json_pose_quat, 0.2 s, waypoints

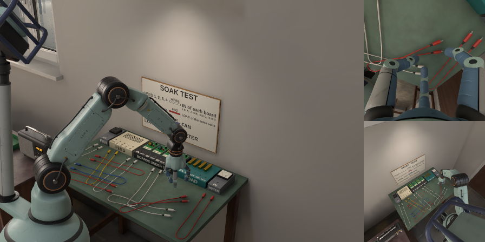R 439 -230 102, 0 0 -100, 6 -100 0, 47, tips 0 -21 147, 47 27 147, -16 9 147. Base. Camera -730 -1057 1131, 74 51 -45, 58 -82 3
{"arm": {"position": [0.439, -0.230, 0.102], "rotation": [0.001, 1.000, 0.031, 0.001], "gripper": 0.047, "thumb": [0.000, -0.021, 0.147], "index": [0.047, 0.027, 0.147], "middle": [-0.016, 0.009, 0.147]}, "base": [0.000, 0.000, 0.000]}

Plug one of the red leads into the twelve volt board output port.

{"arm": {"position": [0.443, -0.235, 0.072], "rotation": [0.001, 0.999, -0.052, 0.001], "index": [0.048, 0.027, 0.147]}}
